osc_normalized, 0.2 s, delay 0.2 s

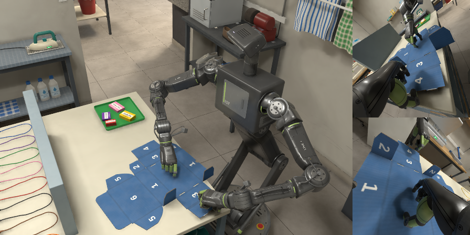R 436 -44 10, 0 0 -100, 37 93 0, 41, tips 15 9 117, 15 86 118, 6 43 75, -10 40 66, -22 39 59. L 442 233 26, 8 -24 -97, -34 91 -26, 25, tips 18 -20 105, 16 -76 108, 6 -44 74, -10 -40 66, -22 -39 60. Base. Camera 1084 893 1180, -47 -65 -60, -81 59 0

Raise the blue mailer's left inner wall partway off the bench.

[0.002, -0.003, -0.001, 0.000, 0.000, 0.000, 0.20, 0.000, 0.000, 0.000, 0.000, 0.000, 0.000, 0.000, 0.000, 0.000, 0.000, 0.000, 0.000, 0.000, 0.000, 0.000, -0.003, -0.030, -0.027, 0.012, 0.002, 0.001, 0.45, 0.000, 0.000, 0.000, 0.000, 0.000, 0.000, 0.000, 0.000, 0.000, 0.000, 0.000, 0.000, 0.000, 0.000, 0.000, 0.000, 0.002, 0.001]
